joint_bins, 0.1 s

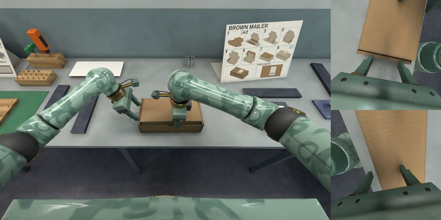R joints 58 18 -71 96 90 -118 18, 442 -48 99, 9 1 -100, 100 1 9, 75. L joints 44 30 -47 88 97 -97 -21, 484 126 83, 0 -43 -90, -100 -1 0, 69. Torso joints 379. Base. Head 0 55. Camera 122 0 605, 57 0 -82, 0 -100 0

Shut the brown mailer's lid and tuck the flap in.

126 128 128 127 125 130 126 172 128 128 128 128 128 128 128 161 128 128 128 128 128 128
